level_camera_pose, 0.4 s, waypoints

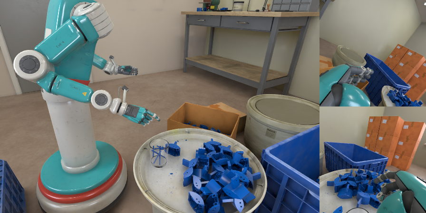R -30 318 564, 56 69 45, 76 -22 -61, 38, tips 10 -1 77, 10 66 79, 4 29 49, -6 27 43, -14 26 39. L -156 278 991, 37 -2 -93, -93 2 -37, 63, tips 10 8 81, 14 -69 82, 3 -70 83, -8 -70 80, -19 -69 68. Camera 794, 0 44 90, 100 0 0
R493579391556569545576478439038t500500500i500500500m500500500r500500500l500500500 L461569498537498407407502463063t500500500i500500500m500500500r500500500l500500500

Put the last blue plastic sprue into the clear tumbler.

R490578391556569545576478439047t500493502i500504501r500500499
